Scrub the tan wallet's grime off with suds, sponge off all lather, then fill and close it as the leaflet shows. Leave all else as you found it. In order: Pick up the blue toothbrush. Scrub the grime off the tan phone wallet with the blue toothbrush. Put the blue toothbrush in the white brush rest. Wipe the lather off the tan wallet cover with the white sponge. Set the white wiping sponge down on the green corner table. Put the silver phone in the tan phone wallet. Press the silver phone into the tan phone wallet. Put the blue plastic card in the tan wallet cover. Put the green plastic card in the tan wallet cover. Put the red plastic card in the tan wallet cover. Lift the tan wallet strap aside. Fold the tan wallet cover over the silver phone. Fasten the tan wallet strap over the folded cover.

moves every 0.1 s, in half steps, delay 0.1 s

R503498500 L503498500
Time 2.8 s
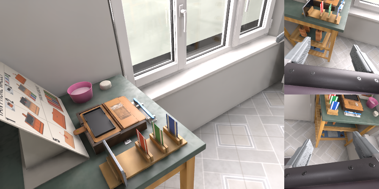C533 R598565380419556481453458578094e651464387 L562575297440549563574506567094e587482240

B502499502
B506497507
B512493514
B519490521
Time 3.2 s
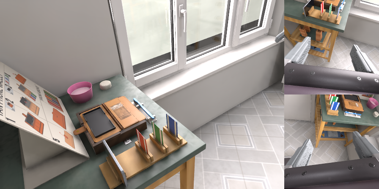C533 R597564380419556480452458577094e650464388 L562575296439549562573506568094e587482241

B525487528
R499502507 B531484534
L499500504 B537481540
B542479546
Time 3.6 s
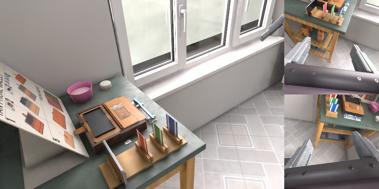C533 R590564388421556473445458572094e642464398 L562575301433549556567506574094e592482246

B546477551
B550475555
B555473560
B558472563
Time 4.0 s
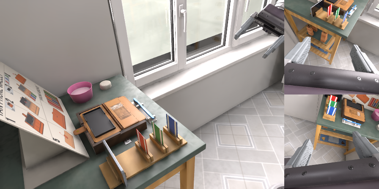C533 R574564398427556461435458563094e625464416 L561575308425549545554506584094e599482258

B561471566
B563470569
B564469570
B564469570
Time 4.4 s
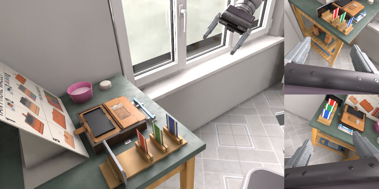C533 R552564408436556447423458548094e599464435 L557575317418549529536506593094e605482276

B565469571
B565469571
B563470569
B561471566
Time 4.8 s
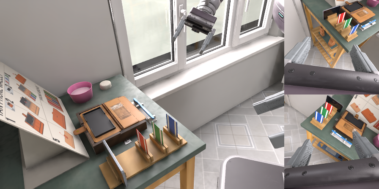C533 R528565413449556434415458531094e568464450 L552575325413549510515506599094e607482295

B559472564
B556473561
B552474557
B547476552
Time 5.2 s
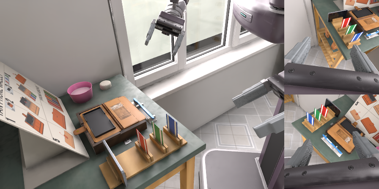C533 R505565413463556426410458514094e537464457 L546575332413549494496506600094e606482313

B543479548
B538481542
B532483536
B527486530
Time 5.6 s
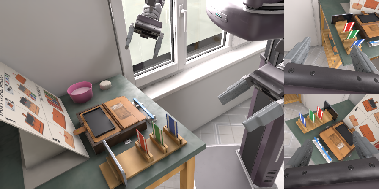C533 R489565411473556421409458501094e513464458 L541575335415549482482506598094e603482326

B521489523
B514492516
B508496509
hold
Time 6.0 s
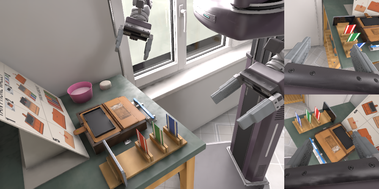C533 R482565409479556420409458495094e501464457 L538575337416549476476506597094e600482332

hold
hold
hold
hold
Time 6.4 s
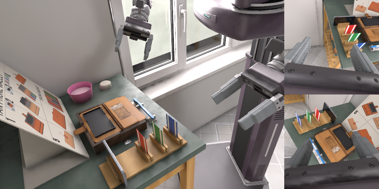C533 R482565408479556420409458495094e500464457 L539575336416549476476506597094e600482332

R499510501513498509500
R499522499528496520496
R500530497541494526500
R498536496551490527496
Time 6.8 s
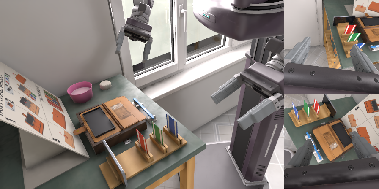C533 R481568408475564428414451487090e502463454 L538575337416549476476506597094e600482332

R497540497557488523500
R497542500559488518496
R500548500561486506500
R504548498559488496496
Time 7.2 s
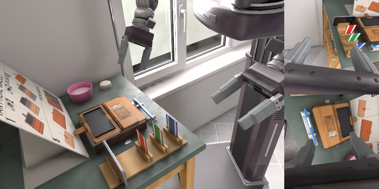C533 R481577407469584456425450457082e510461442 L538575336416549476476506597094e600482332

R505534497540494490500
R505518497521498489500
R503510500511498491500
R504512501509500490500
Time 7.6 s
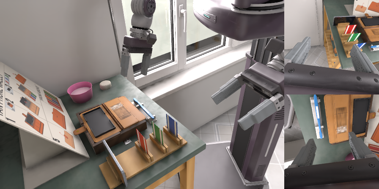C533 R482584406476595479425468442078e513463433 L538575336416549476476506597094e600482332

R500510500509500490500
R494508498508500491500
R500512500508500491500
R506516502509500490500
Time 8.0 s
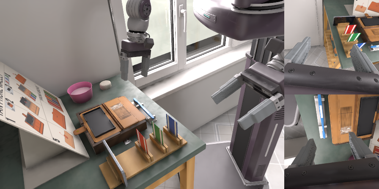C533 R482587405482597486423477440078e511465431 L538575336416549476476506597094e600482332

R506514502508500488495
R506520500507500480500
R510532495506502466500
R512536489496506456500
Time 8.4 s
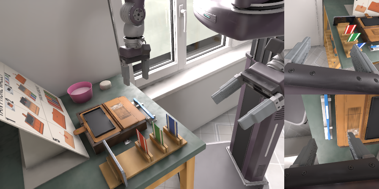C533 R483591405496600492421492439073e509469429 L538575336416549476476506597094e600482332

R510532485475512459500
R506530484460516470497
R501530490462516483500
R500528497474512493500
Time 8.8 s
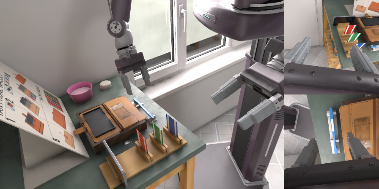C533 R485599401521594473416504447070e500481433 L538575336416549476476506597094e600482332

R500514500487506499500
R501504501
hold
hold
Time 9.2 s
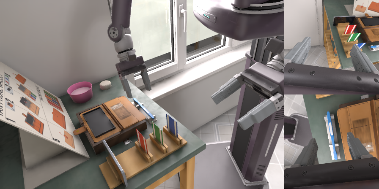C533 R485602401521591465414501450070e498486436 L538575336416549476476506597094e600482332

hold
hold
R502498504
R502496504
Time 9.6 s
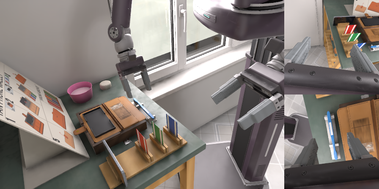C533 R485602401521591465414501450070e498486436 L538575336416549476476506597094e600482332

Re487494497
R500498503
Re484496494
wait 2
R505530497500500500460
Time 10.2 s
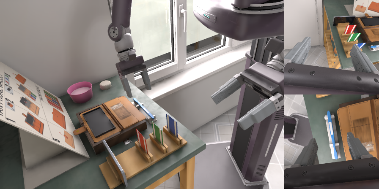C533 R485601401521591465414501450070e497485437 L538575336416549476476506597094e600482332

R509558490500500500460
R509562490499500501471
R507550493
R505544497
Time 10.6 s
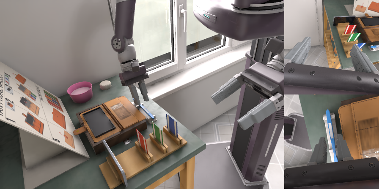C533 R487612399521591465414501450026e497494434 L538575336416549476476506597094e600482332

R504538498
R503524500
R500510500
hold
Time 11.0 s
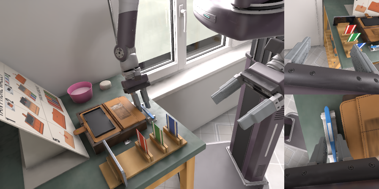C533 R487619399521591465414500450026e497502434 L538575336416549476476506597094e600482332

R500500503
R500500503500500500474
hold
R501498501
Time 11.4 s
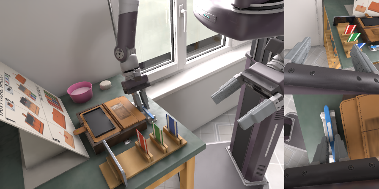C533 R487620399521591465414500450010e497503434 L538575336416549476476506597094e600482332

hold
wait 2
R501492501
R499482501500502500500
R492460503499506501500
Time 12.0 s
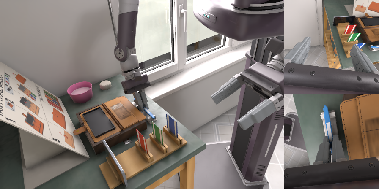C533 R487619399521591465414500450010e497502434 L538575336416549476476506597094e600482332

R479442508499512501500
R447444520498528506500
R413458532494544510500
R395470538489552512500
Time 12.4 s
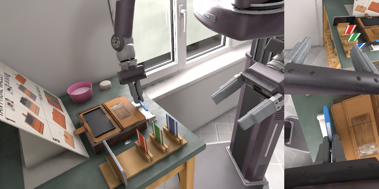C533 R481609400514591461408497460010e497493437 L538575336416549476476506597094e600482332

R389474538488554513500
R392476538487554512500
R392476538482554511500
R392474538479552511500
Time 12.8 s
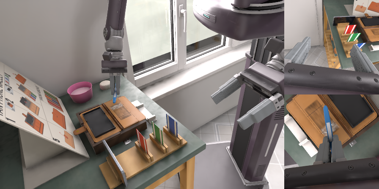C533 R458603408490588453401488499010e493491447 L538575337416549476476506597094e600482332

R390474539478552510500
R392474541475550510500
R392472541472550510500
R390472539468548509500
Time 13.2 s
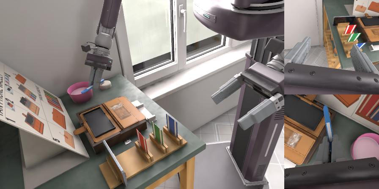C533 R434598415465578448409485539010e491495456 L538575336416549476476506597094e600482332

R393474539465546509500
R399484539467542511500
R412500537469536510500
R451526526481522507500
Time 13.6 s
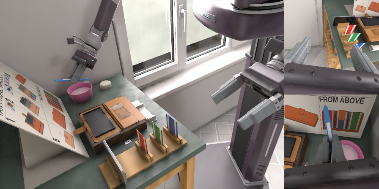C533 R411594424443562446428494569010e488504462 L538575336416549476476506597094e600482332

R490546515
R509550508
R512542508
R510528506
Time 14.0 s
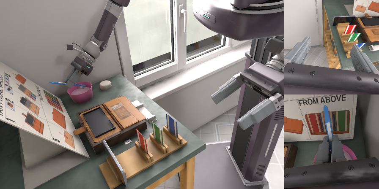C533 R405602427436556447436499576010e488518464 L538575336416549476476506597094e600482332

R506514502
R501502501
R500494500
R499476499
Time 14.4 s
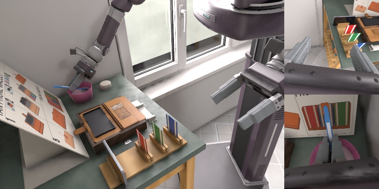C533 R406606428436556447435498576010e489522465 L538575336416549476476506597094e600482332

R495458493
R492444491
R498444487499498499500
R524458470503488497500
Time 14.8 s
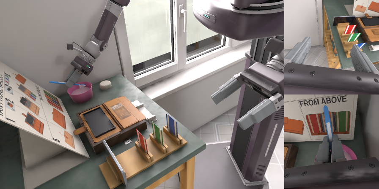C533 R405598427436556447436498576010e488515464 L538575336416549476476506597094e600482332

R554478451508476494500
R573496439511470491500
R580508434512466489500
R584514432513464488500
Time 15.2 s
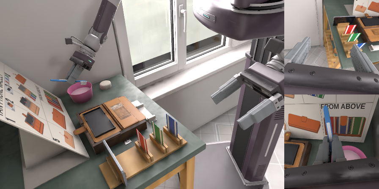C533 R414593417446561442425497567010e489504460 L538575336416549476476506597094e600482332

R584516432515462489500
R584516435518462489500
R584516435518462489500
R585516437516462490500
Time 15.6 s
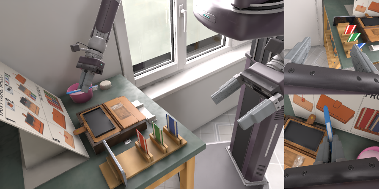C533 R432596403468572438410497544010e490499452 L538575336416549476476506597094e600482332

R584516438518460492500
R584516438521458492500
R581514441521460494500
R569512452517466496500
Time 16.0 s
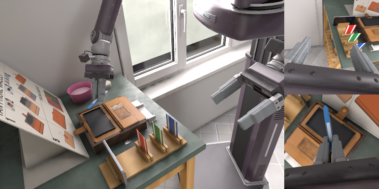C533 R449600389490582443401499516010e493497441 L538575336416549476476506597094e600482332

R552508463513474498500
R530504481507486498500
R510500495
hold
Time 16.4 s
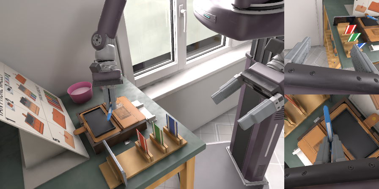C533 R461602381502587451400500496010e496497433 L538575336416549476476506597094e600482332

hold
R515522510501500501500
R527542518503500500500
R521538516503500500500
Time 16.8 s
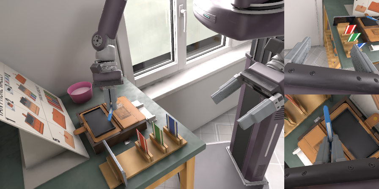C533 R462604381502587451400500496010e497498433 L538575336416549476476506597094e600482332

R504520504
R475508480
R458502466
R496500489
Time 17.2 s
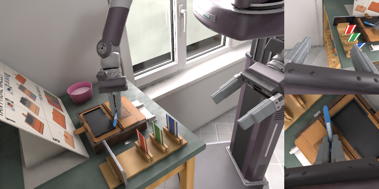C533 R462610381502588453400501496010e496504432 L538575336416549476476506597094e600482332

R536498513497500500500
R514498499
R477498474
R499498489
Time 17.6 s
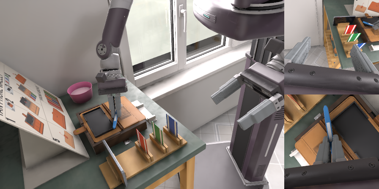C533 R463610380502588452400501496010e497505431 L538575336416549476476506597094e600482332

R535498512
R514498499497500500500
R479498476
R499500489
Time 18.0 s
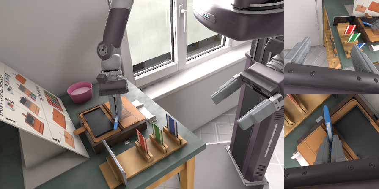C533 R464610378503588452400501496010e498504430 L538575336416549476476506597094e600482332

R535500512
R513500498
R476500476497500500500
R498500487
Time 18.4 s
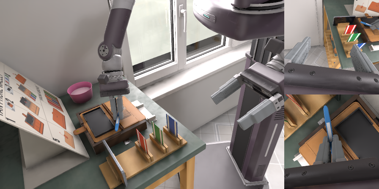C533 R465610376503588452400501496010e498505429 L538575336416549476476506597094e600482332

R533500511
R514500499
R479500476
R498500487
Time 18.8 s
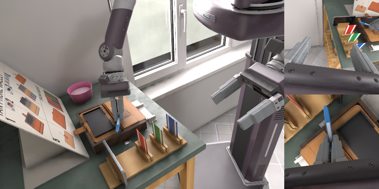C533 R466610375502587451400500496010e499505428 L538575336416549476476506597094e600482332

R535500512497502500500
R513500498
R477500474
R498500487497498500500
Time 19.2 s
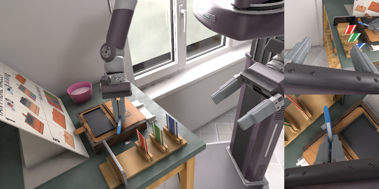C533 R467610373502587451400500496010e500505427 L538575336416549476476506597094e600482332

R533500511
R514500499497500500500
R479500476
R498500487
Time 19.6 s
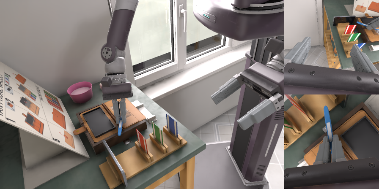C533 R468610371502587450400500496010e500505426 L538575336416549476476506597094e600482332

R533500511497500500500
R513500498
R479500476
R499500489
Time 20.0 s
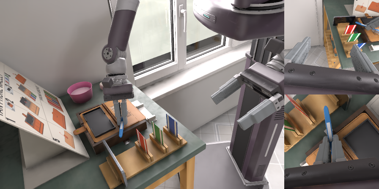C533 R469610369503586450400500495010e501505425 L538575336416549476476506597094e600482332

R533500511497502500500e501470493
R513500498497502500500e501494496
R477500477497500500500
R499500489
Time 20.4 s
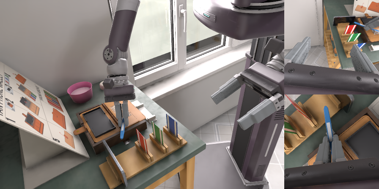C533 R470610367502586449400501496010e501505424 L538575336416549476476506597094e600482332

R533498511
R513500498
R476500476499500499500
R498500490
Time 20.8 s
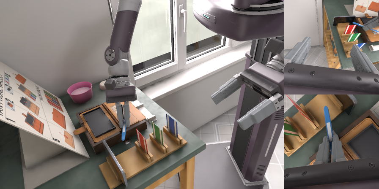C533 R472610366502586448400500496010e502505423 L538575336416549476476506597094e600482332

R533498514
R510500501497500500500
R472500480
R493500499
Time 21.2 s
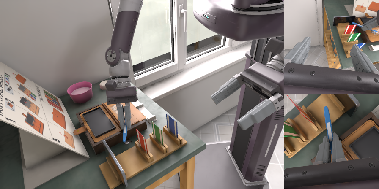C533 R472610364503585448400500496010e503506423 L538575336416549476476506597094e600482332

R527500524
R504500511
R470500489497500500500
R490500502
